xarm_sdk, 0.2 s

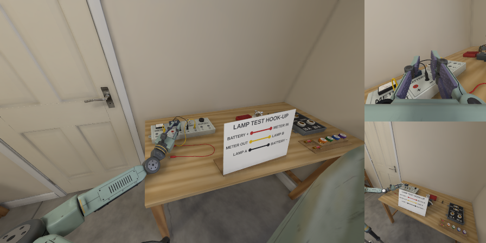R 699 -307 132, 53 -83 19, -81 -56 -17, 26. Base. Head -33 36. Camera 230 -48 554, 68 -44 -59, -54 -84 0
arm.set_servo_cartesian([698.7, -306.9, 131.7, -40.8, -75.3, 164.2])
arm.set_gripper_position(182)
base.move(0.0, 0.0, 0.0)
head.move(-32.9, 36.0)

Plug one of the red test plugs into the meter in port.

arm.set_servo_cartesian([697.7, -298.6, 134.3, -55.8, -77.8, 171.6])
base.move(0.1, 0.0, 0.0)
